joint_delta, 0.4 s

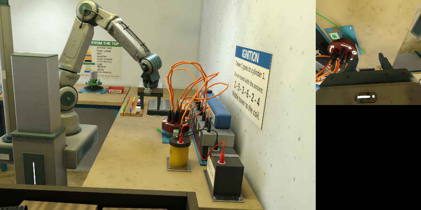R joints 41 17 -58 121 43 63 54, 137 -386 159, 39 2 -92, -5 100 0, 62. Torso joints 501. Base. Camera -1145 -524 512, 96 8 -26, 9 -99 4

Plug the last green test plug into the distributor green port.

R557527568602733454407500 B500500500
